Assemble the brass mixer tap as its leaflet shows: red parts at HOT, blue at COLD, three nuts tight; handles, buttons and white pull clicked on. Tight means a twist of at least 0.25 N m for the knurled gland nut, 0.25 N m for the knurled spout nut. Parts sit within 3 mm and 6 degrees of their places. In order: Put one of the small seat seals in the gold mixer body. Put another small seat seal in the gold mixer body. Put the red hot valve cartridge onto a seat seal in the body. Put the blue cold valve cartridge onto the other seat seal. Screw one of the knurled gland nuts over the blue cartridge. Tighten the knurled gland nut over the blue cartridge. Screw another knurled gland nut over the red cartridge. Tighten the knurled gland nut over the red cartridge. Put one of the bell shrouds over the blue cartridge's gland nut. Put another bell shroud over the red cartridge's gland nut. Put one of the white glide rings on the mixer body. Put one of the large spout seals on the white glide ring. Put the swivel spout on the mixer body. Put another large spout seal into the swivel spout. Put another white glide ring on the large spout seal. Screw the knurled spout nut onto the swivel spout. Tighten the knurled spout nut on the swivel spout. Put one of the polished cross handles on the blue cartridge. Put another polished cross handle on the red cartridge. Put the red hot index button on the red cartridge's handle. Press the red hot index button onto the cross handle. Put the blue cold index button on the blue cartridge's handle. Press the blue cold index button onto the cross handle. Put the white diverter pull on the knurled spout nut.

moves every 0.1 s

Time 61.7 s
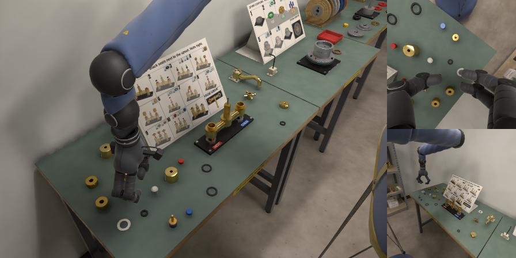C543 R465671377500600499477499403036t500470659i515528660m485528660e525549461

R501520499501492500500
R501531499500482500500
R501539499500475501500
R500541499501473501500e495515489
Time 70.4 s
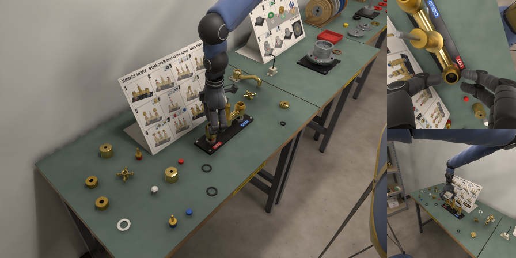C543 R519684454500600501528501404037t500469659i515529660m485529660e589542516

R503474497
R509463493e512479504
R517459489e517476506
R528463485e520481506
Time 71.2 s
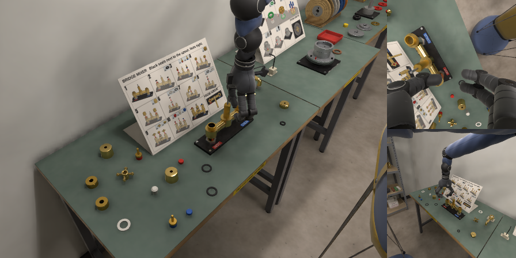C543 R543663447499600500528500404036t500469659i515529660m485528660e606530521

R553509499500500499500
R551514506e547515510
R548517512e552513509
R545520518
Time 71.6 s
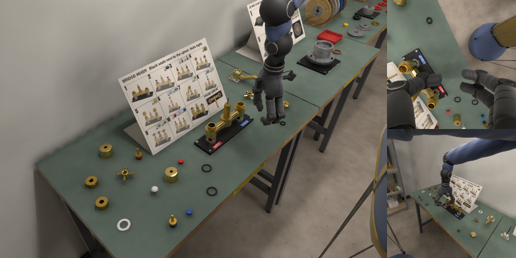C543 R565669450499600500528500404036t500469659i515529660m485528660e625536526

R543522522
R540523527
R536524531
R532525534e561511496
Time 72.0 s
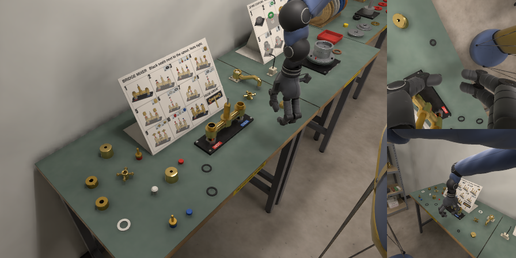C543 R582679462500600499528499404036t500469659i515529660m485528660e653543527

R527526536501500500500
R522527536
R519528534
R513524525
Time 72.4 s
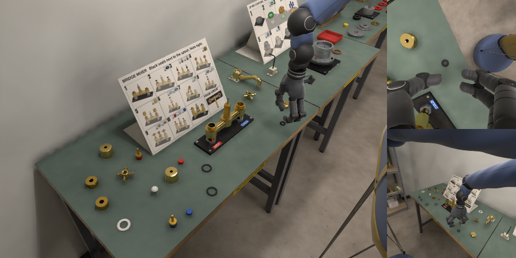C543 R592692478500600499528499404036t500469659i515529660m485528660e671548525

R507519514e513509497
R503510505e507507498
R501502500e506503499
Re504503498
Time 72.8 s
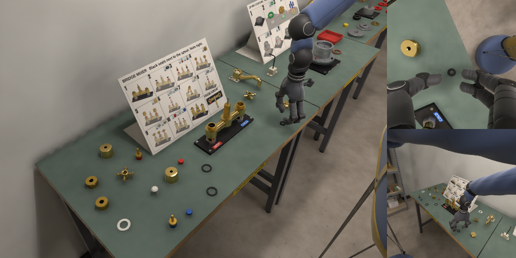C543 R594698482500600500528500404036t500469659i515529660m485528660e674550524

hold
hold
hold
hold
R499499499
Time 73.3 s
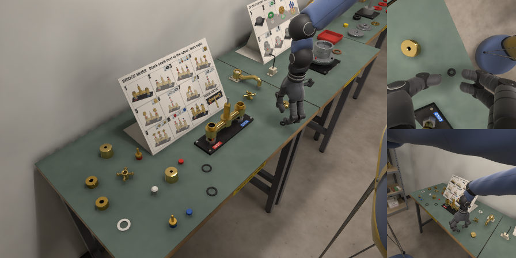C543 R594698482500600500528500404036t500469659i515529660m485528660e674551524

hold
hold
hold
R500509498
R500520497e494513500
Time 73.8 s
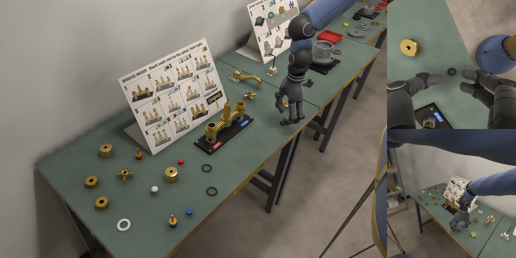C543 R594700482500600500528500404036t500469659i515529660m485528660e673551524

R500523498e497516500
R501520499e499516498
R501510499e503508499
R501502498e504503499
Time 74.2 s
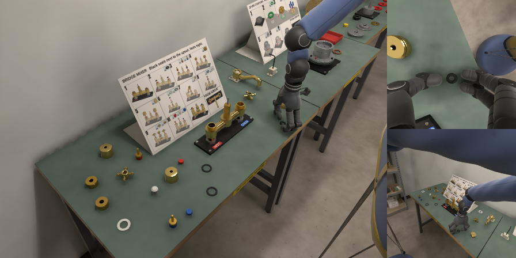C543 R593708482500600500528500404036t500470658i515528660m485528660e671557524

hold
hold
Rt500503500i500497500m500496500
Rt500504500i500496500
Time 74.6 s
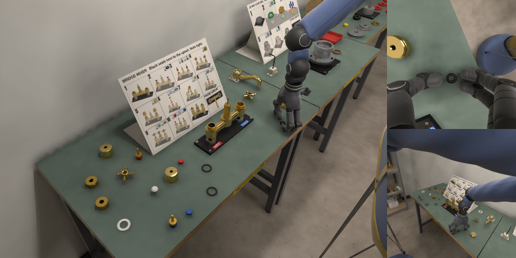C543 R593708482500600500528500404033t500471658i515527659m485526660e671557524

Rt500504500m500496500
Rt500504501i500496501m500496501
Ri500496501m500496501
Rt500503501i500496501m500496501
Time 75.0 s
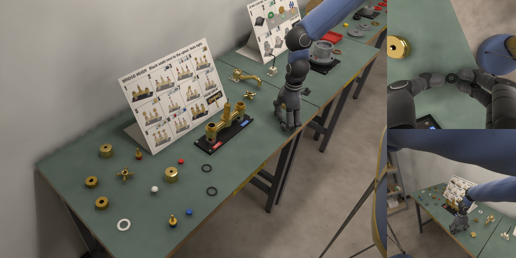C543 R593708482500600500528500404024t500475659i515522660m485521660e671557524

Rt500503500i500495500m500495500
Rt500504500i500495500m500495500
Rt500504500i500495500m500495500
Rt500504500i500496500m500495500
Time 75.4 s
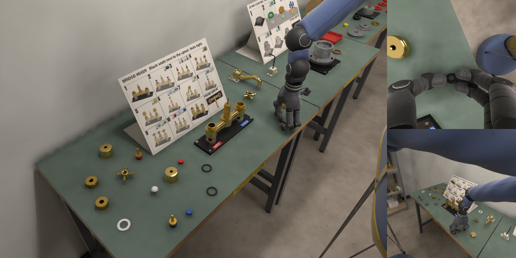C543 R593708482500600500528500404014t500479658i515516659m485516660e671557524

Rt500503500i500496500m500495500
Rt500500501i500496500m500496500
Rt500500499i500499500m500499500
Rt500502499i500499499m500499499
hold
Rt500504499i500498499m500498499
Rm500497499
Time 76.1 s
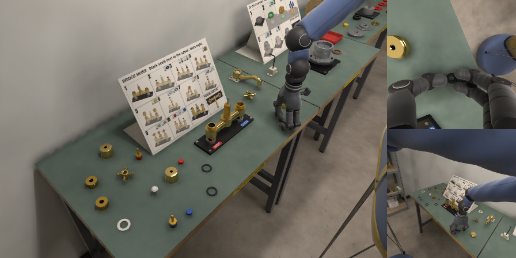C543 R593708482500600500528500404012t500480658i515515659m485515660e671557524

R501500499501500500500
hold
hold
R501492499
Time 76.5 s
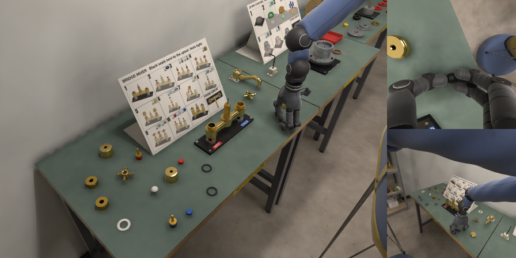C543 R593708482500600500528500404012t500480658i515516660m485515660e671557524

R499483499
R491473499
R481467499
R469465500
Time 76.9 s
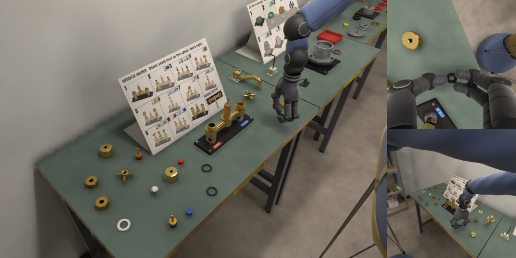C543 R588696482499600500528501404012t500481658i515516660m485515660e672554524

R461466501
R456468502e465490506
R453471503e461489506
R452474503e461492505
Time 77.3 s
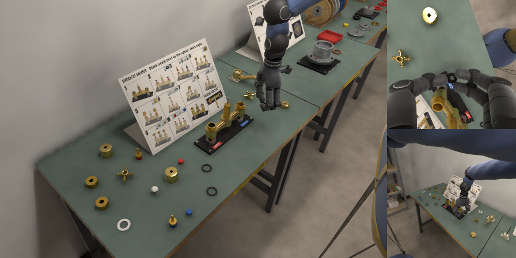C543 R571684484500600500528501404012t500481658i515516660m485515660e658550527

R453478502500499500500e460492503
R457485501
R463493502
R477505500
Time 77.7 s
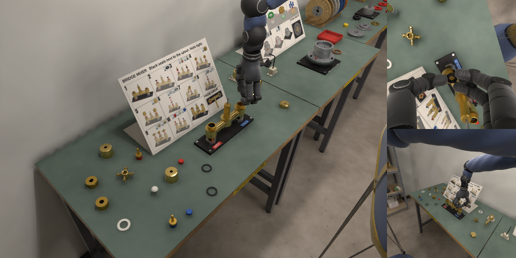C543 R550679485500600500529500404012t500481658i515516660m485515660e641548527

R488511500
R496508500
hold
hold
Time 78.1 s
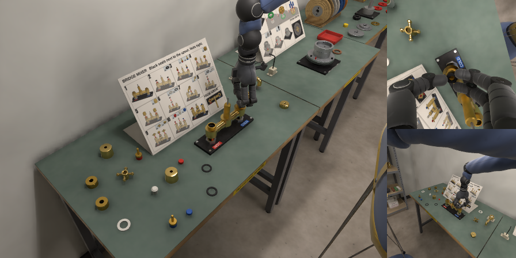C543 R549682485500600500529500404012t500481658i515516660m485515660e637550527

hold
R500500497
R499502497
R499504498
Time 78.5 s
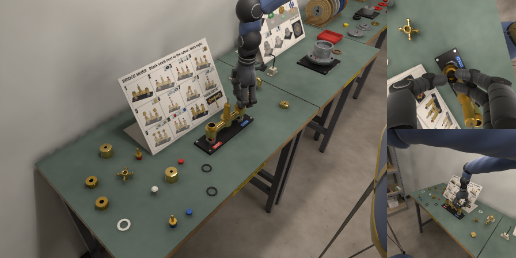C543 R548683485500600500529501404012t500481658i515516660m485515660e637550527

R500505499
R501503499
hold
hold
hold
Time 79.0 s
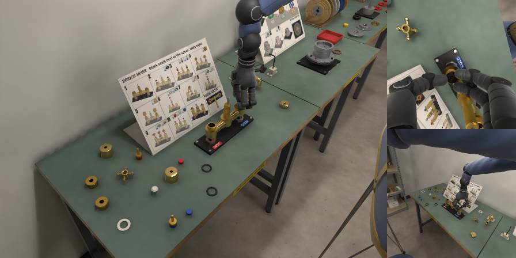C543 R548684485500600500529501404012t500481658i515516660m485515660e636551527

hold
Rt500501500i500498499m500498499
Rt500501500i500499500m500499500
Rt500498500i500502500m500502500
Rt500497500i500503500m500503500
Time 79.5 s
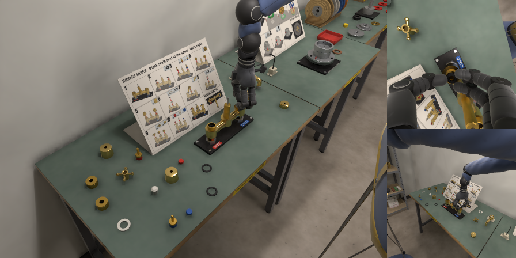C543 R548684485500600500529500404013t500480659i515516660m485515660e636551527

Rt500495500i500505500m500505500
Rt500497500i500505500m500507500
Ri500504500
hold
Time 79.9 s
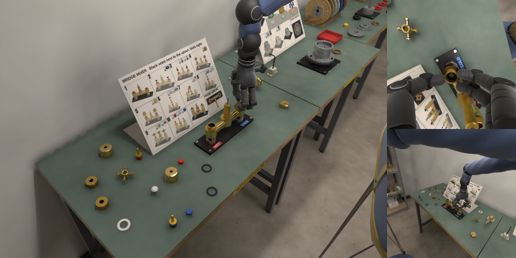C543 R548684485500600500529501404022t500476658i515521660m485521660e636551527

hold
hold
R501493498
R500483498
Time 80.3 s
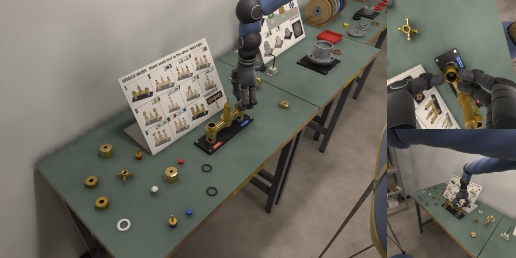C543 R548682485500600500529501404024t500476658i515522660m485523660e637551527

R500473497
R500467496e506485501
R499470495500499499500
R499480495
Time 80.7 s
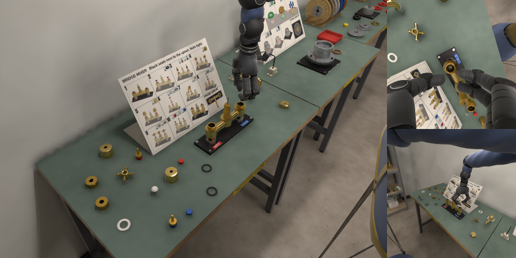C543 R548670484500600500530501405024t500476658i515522660m485523660e639545527

R499490496
hold
hold
R500499498
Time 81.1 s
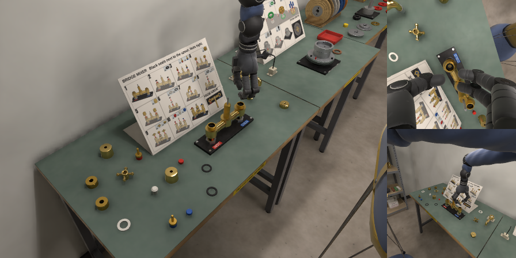C543 R548669483500600500530500405024t500476658i515522660m485523660e638544527

hold
hold
Ri500501500
Rt500492508i500508507m500508507
Rt500474518i500529518m500528518
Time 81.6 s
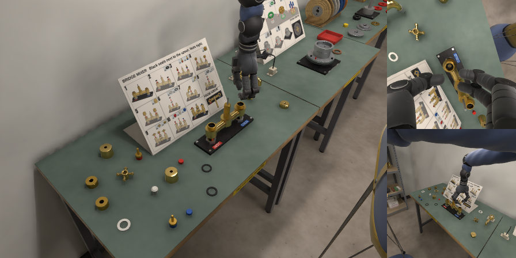C543 R548669483500600500530500405032t500472663i515527664m485527664e638544527

Rt500448520i500546519m500546519
Rt500443510i500553511m500553511
hold
Rt500479496
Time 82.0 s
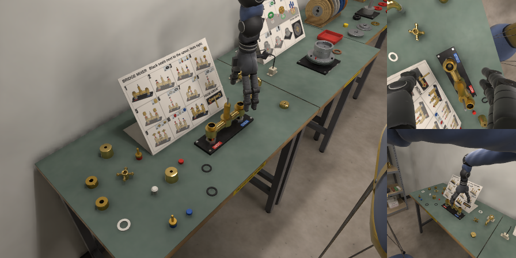C543 R548669483500600500530500405147t500413678i515582680m485582680e638544527

Ri500511498m500511498
Rm500507498
R499499498t500504500i500498499m500499499
R490500493t500512500i500489499m500490499
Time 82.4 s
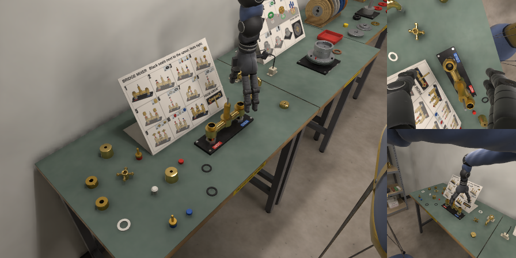C543 R547669483500600500530500405152t500411677i515586679m485587679e638544527

R479502485500499500500t500512500m500489500
R467502476500497500500t500511499i500490499m500490499
R460502470500496500500t500507500i500489500m500489500e452503494
R458501466500496500500t500506500i500488500m500489500e447502491
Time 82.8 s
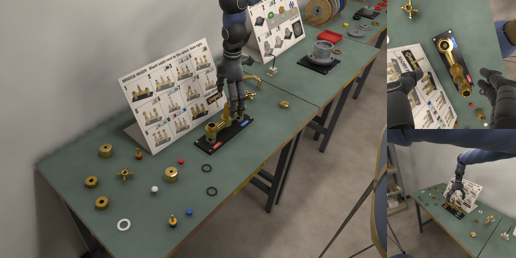C543 R532671472501600500534500406124t500425677i515571678m485572678e620545525

R459500464500495501500t500506500i500488500m500489500e449501489
R460499464500494501500t500507500i500488500m500489500
R459497465500494501500t500507500i500488500m500489500
R458497466500494500500t500508500i500488500m500489500
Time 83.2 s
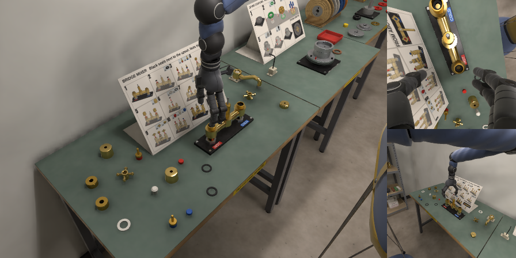C543 R514671457500600500542500409103t500433677i515557678m485559678e597546519

R457497466500493500500t500508500i500488500m500489500e451502480
R456498468500493501500t500509500i500488500m500488500e454500479
R455499469500493501500t500509500i500488500m500488500e455502477
R455500472500493501500t500510500i500488500m500488500e457504476
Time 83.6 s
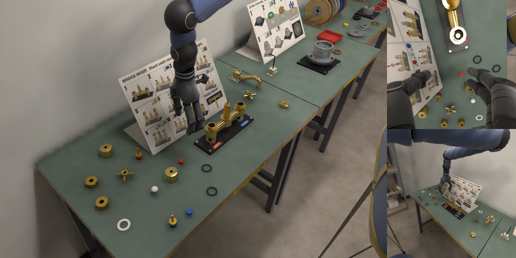C543 R494671443501600500551500414078t500443677i515543678m485545678e574546509

R453498475500494501500t500509500i500488500m500488500e458501474
R451501477500494501500t500510500i500488500m500488500
R450505480501494501500t500512500i500495500m500494500
R451510485501495501500t500512500i500496500m500494500
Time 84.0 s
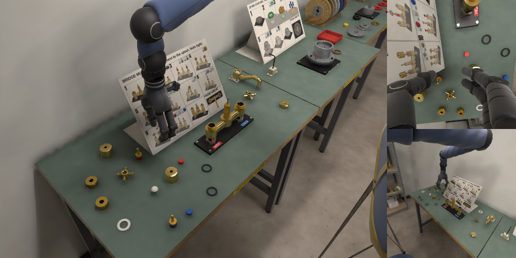C543 R472673434501600500559500419054t500456677i515532678m485534678e556547496

R451513490500495501500t500512500i500498500m500496500
R457521498500496501500t500501500i500499500m500498500
R464527504t500507498i500493499m500492498
R477527506501499501500t500504500i500499500m500499500e486517483
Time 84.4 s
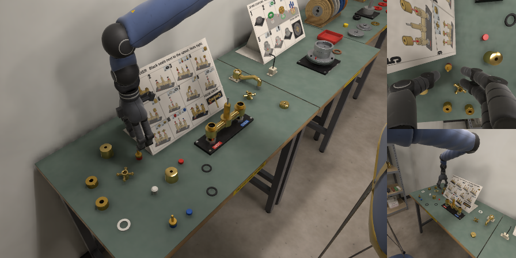C543 R456682434501600499563499422044t500462677i515529678m485530678e543554483

R489521507t500505500e494511491
R497511505t500501500m500502500
Rt500502500m500501500
R501499499t500502500
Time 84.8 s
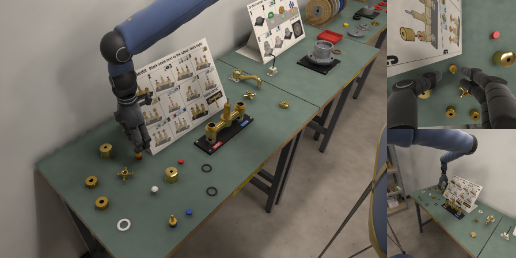C543 R452688436501600500563500422039t500467676i515529678m485529678e540556481

R501499499500500501500
hold
R500500499
R501507498
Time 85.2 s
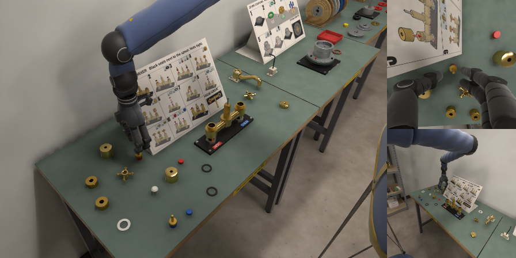C543 R452688436500600500563500422037t500469676i515529678m485529678e541557481

R502515498
R502520498
R501522498
R501520498
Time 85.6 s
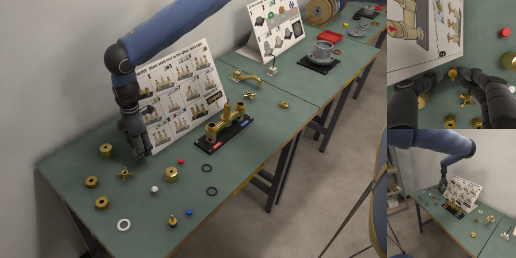C543 R453698435500600500563500423037t500469676i515529678m485529678e540562480

R501514499
R501507499
hold
hold
hold
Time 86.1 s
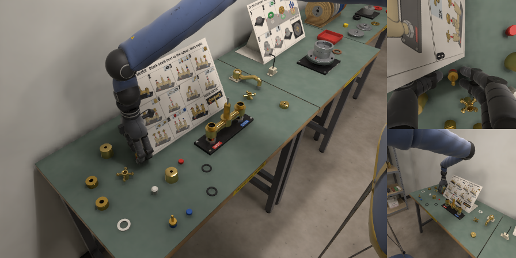C543 R453701435500600500563500422037t500469676i515529678m485529678e540565479

hold
R501499499
hold
hold
R501498499
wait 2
Rt500505500i500495500m500495500
hold
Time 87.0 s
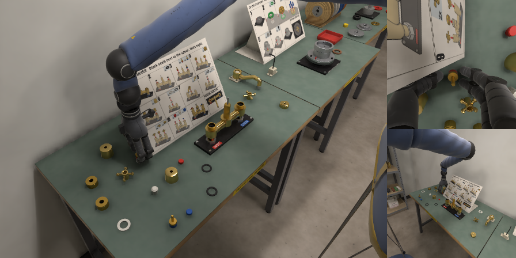C543 R453701436500600500563500422033t500471677i515527678m485527678e540565479

Rt500505500
Rt500505500i500495500m500495500
Rt500505500i500496500m500495500
Rt500505500i500496500
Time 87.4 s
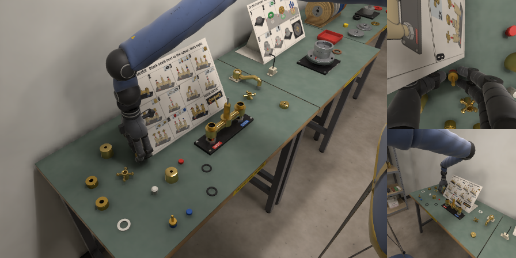C543 R453701436500600500563500422021t500477676i515521678m485521678e540565479

Rt500505500i500495500m500495500
Rt500505500m500495500
Rt500505500i500495500m500495500
Rt500499500i500495500m500501500
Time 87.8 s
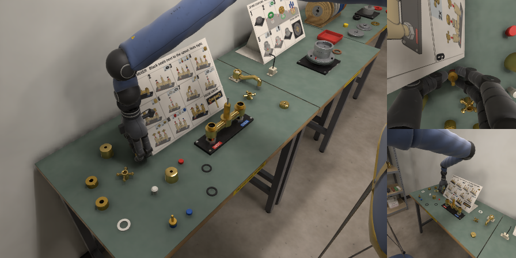C543 R453701436500600500563500422015t500481677i515518678m485519679e540565479

Ri500499500
Rt500505498i500498499m500496498
Rt500510497i500497498m500493498
Rt500509498
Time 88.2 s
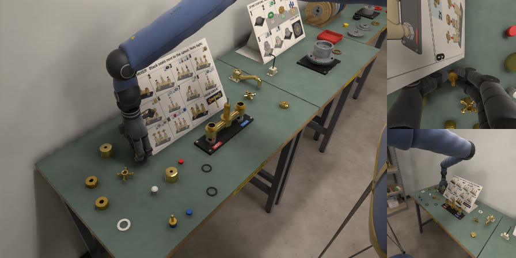C543 R453701436500600500563500422013t500482676i515516678m485519678e540565479

R501494498t500507497m500493498
R501487498i500496499
R506480493
R514476483t500506498
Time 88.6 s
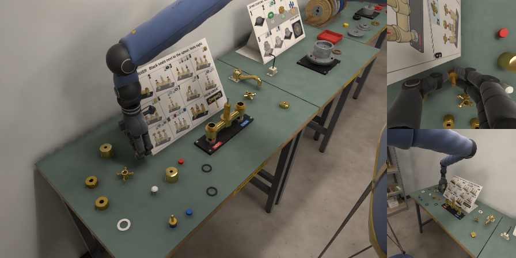C543 R455695434500600500563500422012t500482676i515516678m485519678e541562481

R523475473e503487506
R531476467e506488508
R537479465500501499500t500508497i500495498m500492497e508492509
R540480467t500509497m500491497e507494508
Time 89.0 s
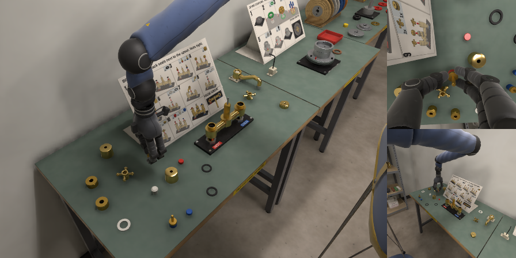C543 R469686420499600501563501422012t500482676i515516678m485519678e544557485

R543480472500501499500i500494498e511495511
R547480477t500509497e514493514
R549481485499501499500m500490497e518493517
R551482494i500495498e523494520
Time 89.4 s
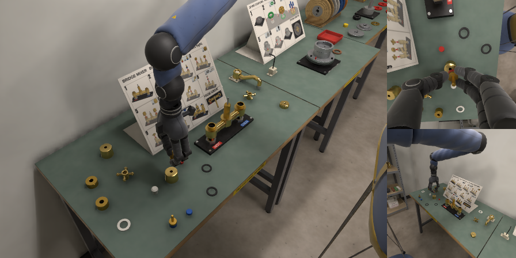C543 R490677413499600500561501421012t500482676i515515678m485519678e551553492

R549481507e530491525
R546484520500501499500e537491529
R540487532e543492531
R534489540e547490531
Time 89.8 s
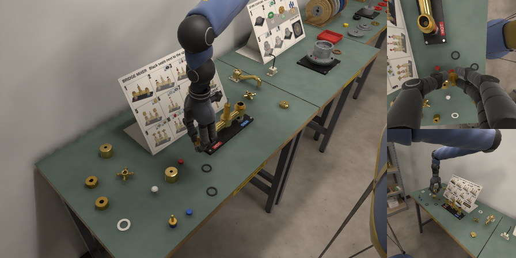C543 R509671424499600500561501421012t500482676i515515677m485518678e566549504

R528493545500501498500e549493529
R522496548e548495526
R517500549500501499500e546497522
R514506547e541501518
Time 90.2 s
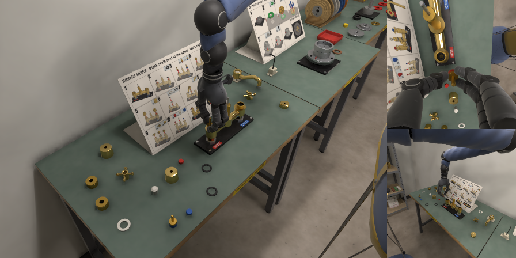C543 R518671445500600500560500420012t500482676i515515677m485518678e587546515

R508506539
R504512524
R502511510
R500505502
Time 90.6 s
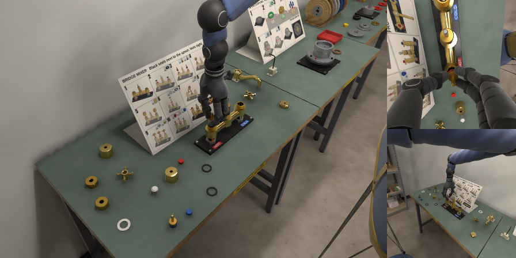C543 R519676455500600500560500420012t500482676i515515677m485518678e595548519

hold
hold
hold
hold
